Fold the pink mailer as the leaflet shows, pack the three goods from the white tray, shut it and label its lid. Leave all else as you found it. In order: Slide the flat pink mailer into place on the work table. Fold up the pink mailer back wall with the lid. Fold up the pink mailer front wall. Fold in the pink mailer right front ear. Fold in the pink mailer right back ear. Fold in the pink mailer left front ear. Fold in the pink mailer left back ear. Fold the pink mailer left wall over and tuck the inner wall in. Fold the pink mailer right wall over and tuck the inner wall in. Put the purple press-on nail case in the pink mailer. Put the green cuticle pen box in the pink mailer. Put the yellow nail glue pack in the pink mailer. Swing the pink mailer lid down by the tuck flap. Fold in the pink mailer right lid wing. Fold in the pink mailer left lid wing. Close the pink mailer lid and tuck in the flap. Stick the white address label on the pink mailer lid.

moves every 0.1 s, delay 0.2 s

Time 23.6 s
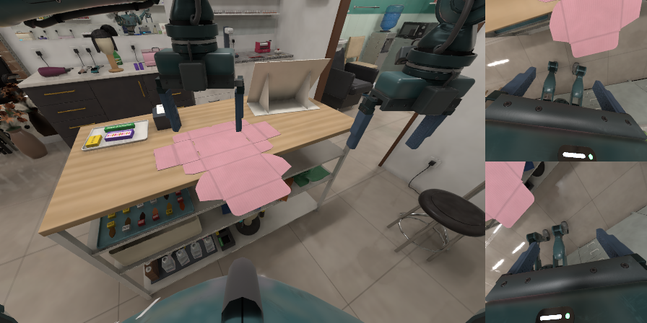C542 R571556319500600499600500500110e614496255 L485549323500600499600500500110e417505294 E500541

B527466550
B527467549
B525470545
B524471543
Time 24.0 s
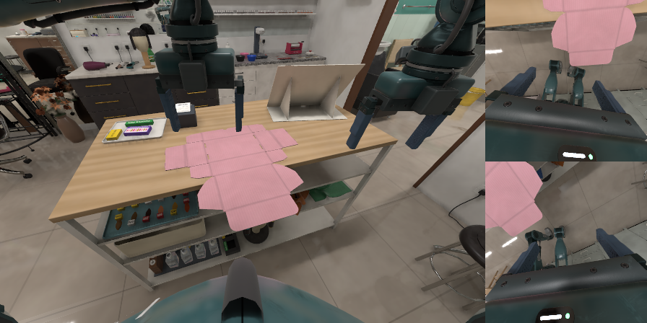C542 R571556319500600499600500500110e614496255 L485549323500600499600500500110e416505295 E500541

B522473540
B521474537
B519477534
B517479531
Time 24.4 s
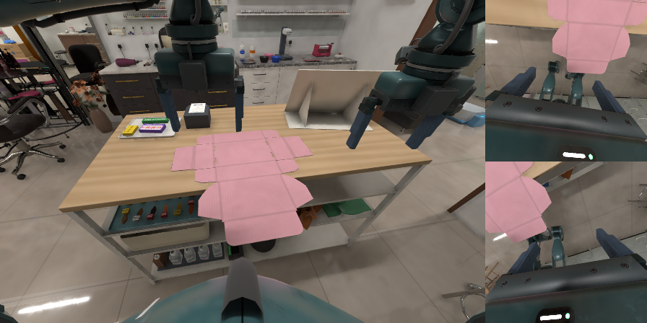C542 R571556319500600499600500500110e614496256 L485549323500600499600500500110e417505294 E500541

B515482527
B513484523
B510486520
B508489516
